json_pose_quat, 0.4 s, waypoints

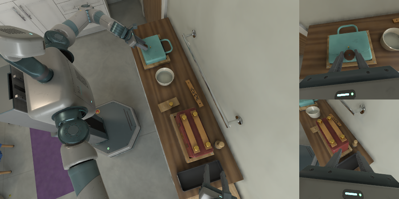R 560 -597 229, 46 45 -77, 71 -71 0, 60. L 548 286 109, 57 -3 -82, -6 -100 0, 45. Base. Camera 356 -437 1015, 7 34 -94, 93 -37 -6
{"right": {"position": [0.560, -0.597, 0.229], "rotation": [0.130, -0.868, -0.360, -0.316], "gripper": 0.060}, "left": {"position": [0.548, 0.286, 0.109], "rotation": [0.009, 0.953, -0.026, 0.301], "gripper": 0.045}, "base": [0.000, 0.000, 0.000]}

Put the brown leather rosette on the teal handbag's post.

{"right": {"position": [0.560, -0.597, 0.230]}, "left": {"position": [0.568, 0.286, 0.107], "gripper": 0.035}}
